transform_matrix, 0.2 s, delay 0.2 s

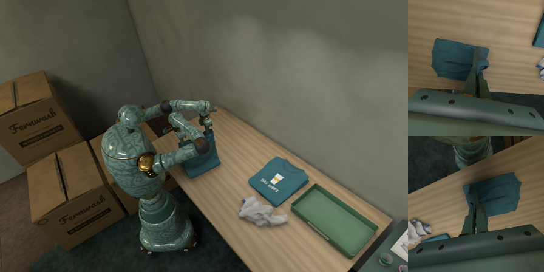R 328 -64 309, -1 1 -100, 7 100 1, 4. L 521 -77 308, -1 0 -100, -7 -100 0, 5. Base. Camera -18 -1244 1428, 30 68 -67, 85 -51 -14
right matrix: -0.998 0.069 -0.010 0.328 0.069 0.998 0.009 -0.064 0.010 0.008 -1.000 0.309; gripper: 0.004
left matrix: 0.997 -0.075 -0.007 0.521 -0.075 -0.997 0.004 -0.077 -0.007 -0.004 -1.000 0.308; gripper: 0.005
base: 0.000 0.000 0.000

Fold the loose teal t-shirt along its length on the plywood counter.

right matrix: -0.998 0.069 -0.013 0.328 0.069 0.998 0.005 -0.074 0.014 0.004 -1.000 0.284; gripper: 0.005
left matrix: 0.997 -0.074 -0.005 0.521 -0.074 -0.997 0.002 -0.087 -0.005 -0.001 -1.000 0.284
